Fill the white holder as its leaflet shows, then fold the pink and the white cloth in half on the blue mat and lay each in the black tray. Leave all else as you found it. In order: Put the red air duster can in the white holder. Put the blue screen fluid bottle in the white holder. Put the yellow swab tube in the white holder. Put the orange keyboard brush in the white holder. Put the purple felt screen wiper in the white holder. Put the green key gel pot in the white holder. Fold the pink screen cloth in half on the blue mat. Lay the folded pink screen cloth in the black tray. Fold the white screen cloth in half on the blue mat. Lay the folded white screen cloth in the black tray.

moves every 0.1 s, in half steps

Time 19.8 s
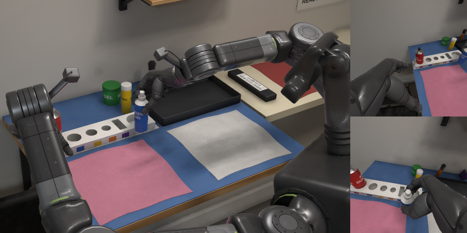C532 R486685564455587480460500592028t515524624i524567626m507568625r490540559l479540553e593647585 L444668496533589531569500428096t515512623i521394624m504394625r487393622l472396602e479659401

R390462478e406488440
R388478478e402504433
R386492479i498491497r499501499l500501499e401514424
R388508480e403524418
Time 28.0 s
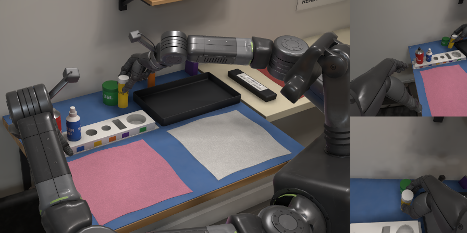C532 R473690598451586488477500597022t515527624i524564625m506564625r490540560l479540554e583655582 L444668496533589531569500428096t515512623i521394624m504394625r487393622l472396602e479659400

R458450412r500501497l500500498
R455466403
R455486403
R453506403r499501499l500501499
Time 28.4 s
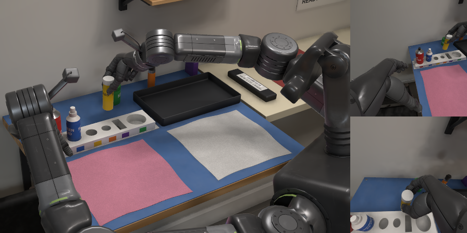C532 R464683580451586488477500597022t515527624i524564625m506564625r491541558l479539552e573650573 L444668496533589531569500428096t515512623i521394624m504394625r487393622l472396602e479659401

R454518407e439504441
R464522425502500499500
R477520450i498492497r500501499l500501499
R491514477500500500500
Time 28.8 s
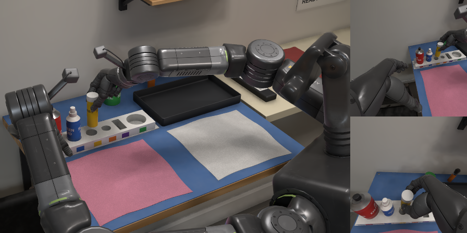C532 R456687565451587489477499597022t515527624i524564625m506564625r490541557l478541551e564651564 L444668496533589531569500428096t515512623i521394624m504394625r487393622l472396602e479659401

hold
hold
R502498499
hold
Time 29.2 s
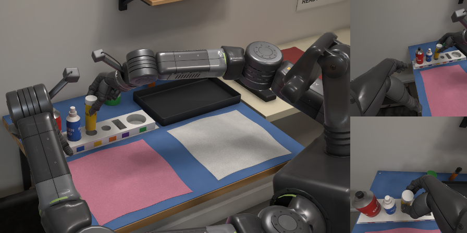C532 R456688564451587489477500597022t515527624i524564625m505564625r490542556l478541551e563652563 L444668496533589531569500428096t515512623i521394624m504394625r487393622l472396602e479659401

hold
R504504499501500496500
R504510499502500493500
R503520497
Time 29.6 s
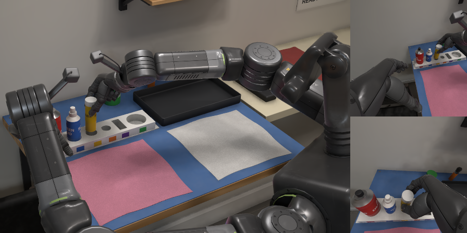C532 R456689564454588489477500597022t515527624i524564625m505564625r490542556l478541551e562652562 L444668496533589531569500428096t515512623i521394624m504394625r487393622l472396602e479659401

R502528499
R502534499
R504534501
R504522501
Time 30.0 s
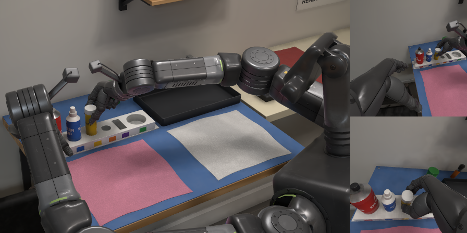C532 R456696564454588489477500597022t515527624i524564625m505564625r490542556l478541551e562656563 L444668496533589531569500428096t515512623i521394624m504394625r487393622l472396602e479659401

hold
hold
R504496499499500498500
hold
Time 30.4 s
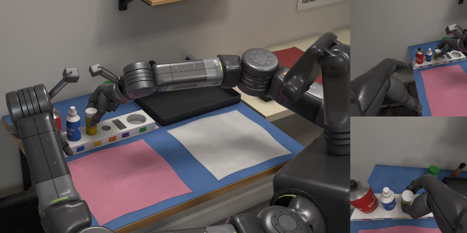C532 R456697564455589489477500597022t515527624i524564625m505564625r490542556l478541551e562656563 L444668496533589531569500428096t515512623i521394624m504394625r487393622l472396602e479659401

hold
hold
Rt501509498i499496499m500496498
R504494501t500501500i500499500m500499500
Rt500499500i500501500m500501500
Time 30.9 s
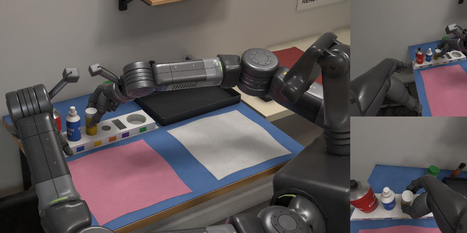C532 R456697564455589489477500597024t515525625i524564625m505565626r490542556l478541551e562656563 L444668496533589531569500428096t515512623i521394624m504394625r487393622l472396602e479659401

Rt500499500i500502500m500502500
Rt500498500i500502500m500502500
Rt500498500i500503500m500503500
Rt500493500i500508500m500509500r500499504l500500502
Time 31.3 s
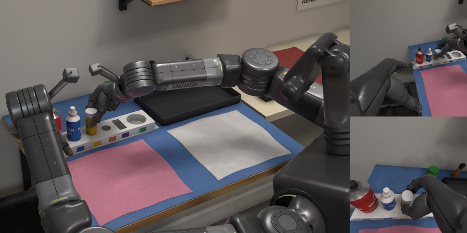C532 R456697564455589489477500597030t515523624i524568625m505568626r490542556l478541551e562656563 L444668496533589531569500428096t515512623i521394624m504394625r487393622l472396602e479659401

Rt500492500i500510500m500511500l500499503
Ri500508500m501508500r500497504l501498506
Rr500499505
Rl500500503
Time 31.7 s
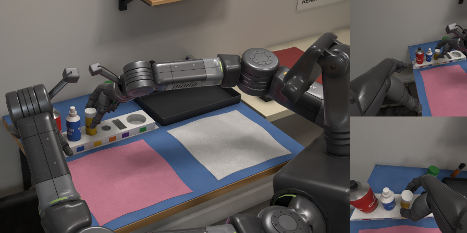C532 R456697564455589489477500597046t515516624i524577625m506578626r490539563l479539557e562656563 L444668496533589531569500428096t515512623i521394624m504394625r487393622l472396602e479659401

Ri500501500r500501503l500500502
Rr500500502l500500502
R504496499r500500502
R511480501
R522460504e513476511
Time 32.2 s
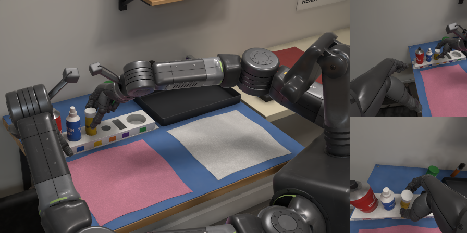C532 R456696564455589489477500597047t515516624i524578625m506578626r490540566l478539559e562656563 L444668496533589531569500428096t515512623i521394624m504394625r487393622l472396602e479659401

R529448508e521468515
R532448510
R537458521501500502500
R546472537
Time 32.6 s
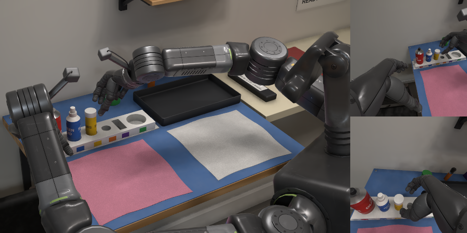C532 R462687566455588490477500597047t515516624i524578625m506578626r490540566l478539559e567650567 L444668496533589531569500428096t515512623i521394624m504394625r487393622l472396602e479659401

R559482560499502502500
R572484575499502502500e572492561
R578488584499504504500
R581488585500504506500
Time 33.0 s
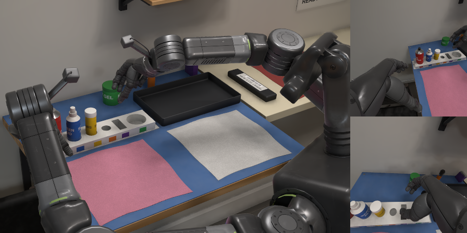C532 R475684579453587490479499598047t515516624i524578625m506578626r490540566l478539559e581649579 L444668496533589531569500428096t515512623i521394624m504394625r487393622l472396602e479659401

R579492587497508511500
R578496590496512514500e587512548
R572500592498514515500
R567500595498512513500
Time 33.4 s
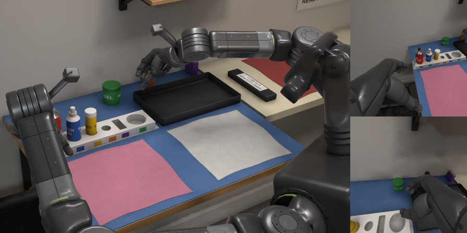C532 R489683597444583492486499599047t515516624i524578625m506578626r490540566l478539559e598651589 L444668496533589531569500428096t515512623i521394624m504394625r487393622l472396602e479659401

R560506599499508511500
R551506604498506509500e556518519
R544508608500506506500
R539506607500506506500
